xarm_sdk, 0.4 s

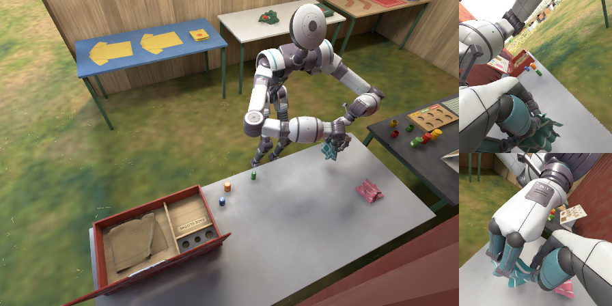R 660 0 224, 0 -3 -100, 0 100 -3, 0, tips 22 51 151, 30 70 154, 6 67 153. L 580 1 225, 12 -7 -99, 1 100 -7, 0, tips 21 -50 152, 30 -70 154, 6 -70 154. Base. Camera 1281 -975 1369, -57 24 -78, 38 93 0
right.set_servo_cartesian([659.7, 0.1, 223.6, -178.4, -0.1, 179.7])
right.set_gripper_position(0)
right.move_thumb(21.8, 51.1, 151.2)
right.move_index(29.6, 69.9, 153.9)
right.move_middle(5.9, 67.1, 152.8)
left.set_servo_cartesian([579.6, 0.9, 224.9, -175.9, 7.0, 179.9])
left.set_gripper_position(0)
left.move_thumb(21.1, -50.4, 151.5)
left.move_index(29.6, -69.8, 153.7)
left.move_middle(5.8, -69.6, 153.5)
base.move(0.0, 0.0, 0.0)

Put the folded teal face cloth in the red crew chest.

right.set_servo_cartesian([659.8, -0.4, 223.6, -178.4, -0.1, 179.7])
right.move_thumb(23.0, 61.0, 147.7)
right.move_index(29.5, 61.7, 151.1)
right.move_middle(6.1, 65.6, 152.0)
left.set_servo_cartesian([579.4, 0.5, 225.0, -175.9, 7.0, 179.9])
left.move_thumb(23.0, -61.1, 147.9)
left.move_index(29.3, -60.8, 150.5)
left.move_middle(5.8, -65.9, 151.8)
base.move(0.0, -34.0, 0.0)
